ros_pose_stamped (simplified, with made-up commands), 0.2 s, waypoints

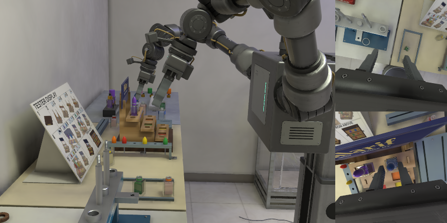R 576 -394 199, 32 1 -95, 1 -100 -1, 32. L 457 290 333, 42 0 -91, 0 -100 0, 62. Base. Camera 416 1228 529, 2 -97 -24, -100 -2 2
right_pose: {position: {x: 0.5756, y: -0.3943, z: 0.1988}, orientation: {x: -0.987, y: -0.002, z: -0.162, w: 0.005}}
right_gripper: {position: 0.0324}
left_pose: {position: {x: 0.4567, y: 0.2896, z: 0.3329}, orientation: {x: 0.976, y: 0.001, z: 0.218, w: 0.002}}
left_gripper: {position: 0.0617}
base: {forward: 0.0000, left: 0.0000, turn_left: 0.000}

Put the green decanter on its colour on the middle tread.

right_pose: {position: {x: 0.5753, y: -0.3912, z: 0.2184}, orientation: {x: -0.987, y: -0.005, z: -0.161, w: 0.005}}
left_pose: {position: {x: 0.4568, y: 0.2901, z: 0.3324}, orientation: {x: 0.976, y: 0.001, z: 0.218, w: 0.002}}
base: {forward: -0.0003, left: 0.0000, turn_left: 0.000}
